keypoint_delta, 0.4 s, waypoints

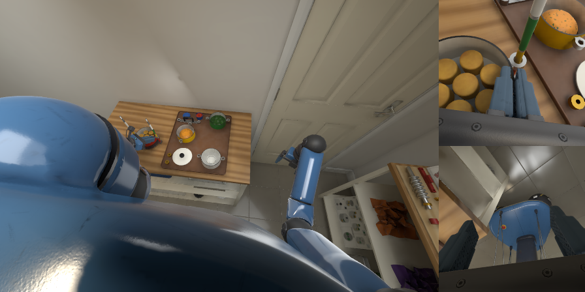R 339 727 311, -7 100 4, 83 8 -55, 94. L -416 811 525, 51 61 62, 77 0 -64, 7. Base. Camera 1754, 0 86 50, 100 0 0

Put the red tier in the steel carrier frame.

R500500500 L500520499493501505503501496 B500500500
